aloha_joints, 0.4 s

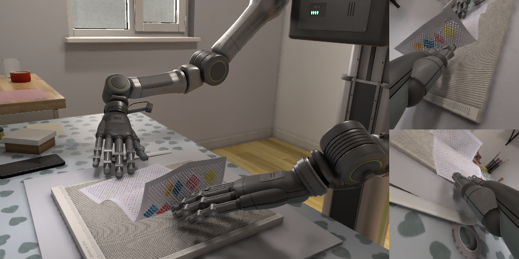R joints 42 3 47 56 -69 -83, 742 -48 722, 13 21 -97, 17 96 24, 35, tips 66 124 89, 32 170 115, 5 183 122, -21 172 116, -46 144 105. L joints 9 25 95 52 -61 -39, 617 327 732, 20 -9 -98, -76 62 -21, 35, tips 66 -123 89, 32 -171 115, 5 -182 121, -21 -172 116, -47 -146 101. Torso joints 738. Camera 928 766 1106, -41 -86 -30, -90 43 3
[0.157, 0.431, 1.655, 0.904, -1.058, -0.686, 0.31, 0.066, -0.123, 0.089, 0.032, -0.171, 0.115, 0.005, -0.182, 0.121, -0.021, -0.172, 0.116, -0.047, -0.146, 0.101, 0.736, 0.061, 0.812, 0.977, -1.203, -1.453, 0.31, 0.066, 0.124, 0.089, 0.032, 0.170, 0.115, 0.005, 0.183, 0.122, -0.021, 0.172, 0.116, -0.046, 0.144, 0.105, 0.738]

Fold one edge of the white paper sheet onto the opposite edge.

[0.173, 0.409, 1.698, 0.878, -1.079, -0.642, 0.32, 0.066, -0.124, 0.088, 0.032, -0.171, 0.115, 0.005, -0.182, 0.122, -0.021, -0.172, 0.116, -0.047, -0.146, 0.101, 0.744, 0.055, 0.803, 0.941, -1.206, -1.439, 0.17, 0.066, 0.124, 0.089, 0.032, 0.170, 0.115, 0.006, 0.174, 0.130, -0.021, 0.172, 0.116, -0.048, 0.147, 0.100, 0.738]
